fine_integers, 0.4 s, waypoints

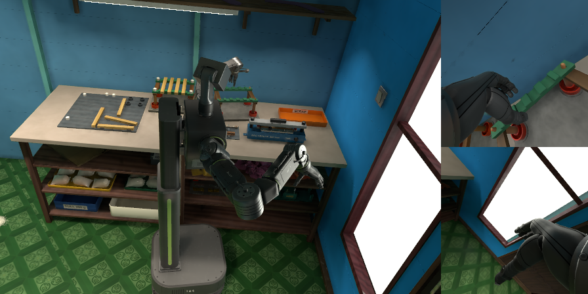R 451 -300 276, 0 0 -100, 100 0 0, 81, tips 13 -10 103, 18 89 104, 3 90 105, -11 90 102, -24 88 86. L 346 803 192, 0 -1 -100, -5 -100 1, 42, tips 13 -12 105, 18 -66 106, 3 -67 106, -10 -67 102, -23 -68 92. Base. Camera -122 -1239 1184, 16 79 -59, 99 -14 8
45095,-30025,27572,-22225,-22191,35,8060,1254,-1037,10329,1775,8899,10427,331,8962,10528,-1054,8990,10218,-2367,8784,8576,34582,80329,19240,31310,-762,69,4227,1284,-1157,10510,1802,-6633,10553,301,-6654,10577,-1035,-6698,10198,-2305,-6832,9218,0,0,0

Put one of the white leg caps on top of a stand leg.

45109,-30025,27568,-22225,-22193,15,8060,1252,-1034,10329,1776,8898,10428,330,8961,10529,-1056,8989,10218,-2367,8783,8577,34565,80337,19239,31365,-777,-44,4236,1277,-1169,10511,1799,-6598,10550,305,-6612,10571,-1032,-6714,10198,-2302,-6838,9218,-731,715,668
